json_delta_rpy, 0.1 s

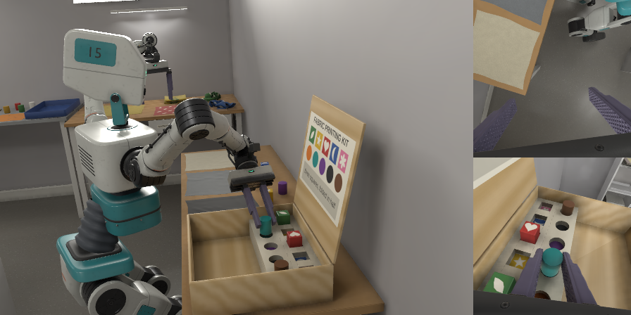R 256 -539 102, -24 -75 -61, -95 30 0, 33. L 363 380 308, -1 0 -100, -100 0 1, 128. Base. Camera -351 -1337 642, 52 79 -33, 82 -56 -5

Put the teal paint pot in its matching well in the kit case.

{"right": {"position": {"x": 0.2, "y": -0.8, "z": -2.1}, "grip": 0.21}}
